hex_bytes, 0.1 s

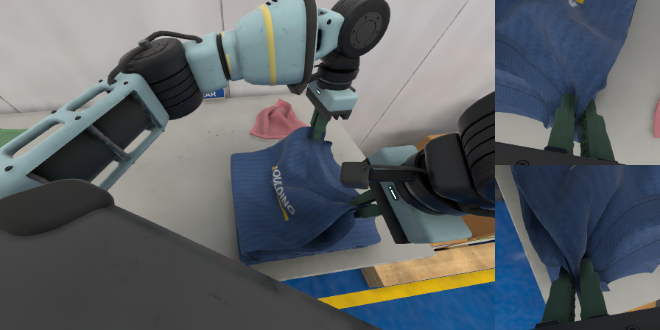R 196 283 122, -2 98 21, -12 -21 97, 7. L 168 283 320, 1 100 -6, -13 6 99, 8. Base. Head 22 52. Camera 1263, 0 79 61, 100 0 0

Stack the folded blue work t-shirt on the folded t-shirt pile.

7C97F183D800800800F607BD80A84B8268097FFF59800800800800800
